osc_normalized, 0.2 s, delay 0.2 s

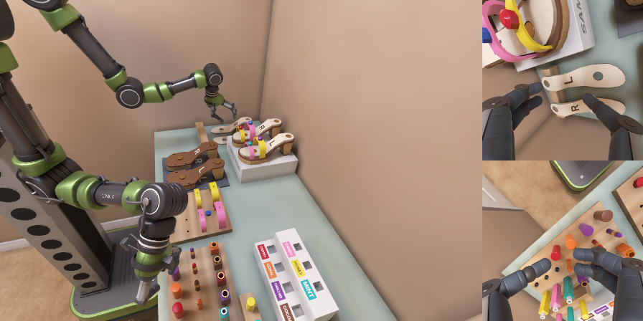R 303 -473 948, 0 1 -100, 58 81 0, 28, tips 0 -24 129, 12 22 130, -12 22 131. L 649 237 967, 56 -5 -83, -75 40 -53, 59, tips 0 39 145, 12 -37 146, -12 -38 146. Base. Camera 389 -747 1539, 25 72 -64, 96 -29 5

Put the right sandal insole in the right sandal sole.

[0.000, 0.000, 0.000, 0.000, 0.000, 0.000, 0.55, 0.000, 0.000, 0.000, 0.000, 0.000, 0.000, 0.000, 0.000, 0.000, 0.078, 0.197, -0.043, 0.240, -0.015, -0.362, 0.04, 0.000, 0.000, 0.000, 0.000, 0.000, 0.000, 0.000, 0.000, 0.000, 0.000, 0.000, 0.000]
